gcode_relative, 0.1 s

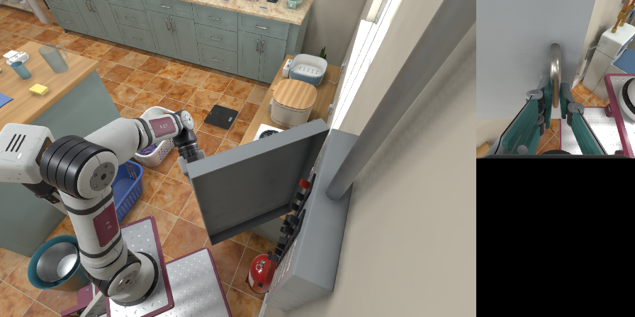R 436 86 1313, 1 -82 -57, -100 -1 0, 9. Camera 402 -271 2028, 22 53 -82, 93 -38 0

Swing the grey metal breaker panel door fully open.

G91 G1 X7.0 Y22.7 Z-0.1 A0.4 B0.3 C2.1 S0.0
